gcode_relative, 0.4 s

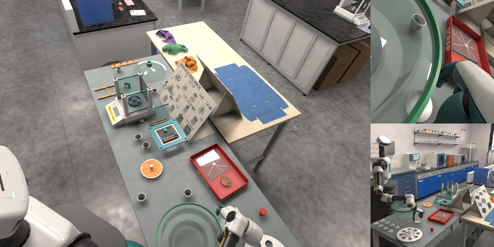R 434 -401 46, 0 0 -100, 68 73 0, 74, tips 15 3 124, 24 91 125, 7 91 125, -10 40 66, -21 39 59. Base. Camera 25 -347 1123, 59 26 -76, 47 -88 6

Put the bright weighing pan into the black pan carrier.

G91 G1 X1.0 Y2.0 Z-33.7 A0.1 B-0.5 C-0.5 S74.3
